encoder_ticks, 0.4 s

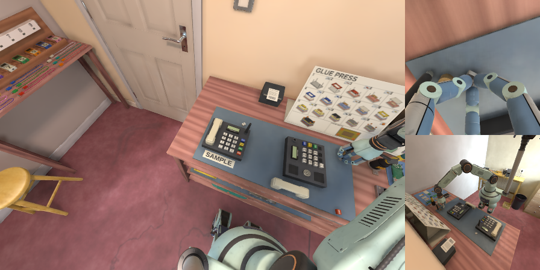R joints 29 53 70 5 50 -164, 524 -308 835, 0 0 -100, -66 75 0, 6, tips 0 -9 147, 10 5 148, -11 6 148. Torso joints 276. Base. Camera 33 235 1508, 44 18 -88, 38 -92 0
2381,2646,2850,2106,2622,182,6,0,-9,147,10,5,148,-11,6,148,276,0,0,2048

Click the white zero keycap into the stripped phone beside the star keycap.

2382,2608,2865,2105,2645,315,0,0,1,142,-4,-3,140,3,-2,139,276,0,0,2048
